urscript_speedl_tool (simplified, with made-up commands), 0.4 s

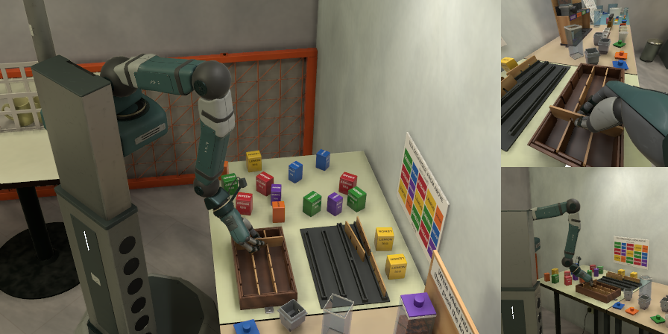R 5 1295 1346, 61 75 26, 11 24 -96, 0, tips 14 40 125, 20 54 125, 4 55 126. Base. Camera 1356, -1 60 80, 100 2 0

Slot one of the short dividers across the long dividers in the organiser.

speedl(in_tool([-0.005, 0.000, 0.008, 0.02, 0.00, 0.00]), a=5)
rq_move(255)
set_thumb([0.000, -0.005, 0.002])
set_index([0.000, 0.003, 0.001])
set_middle([-0.001, 0.003, 0.001])
set_base([0.000, 0.000, 0.000])
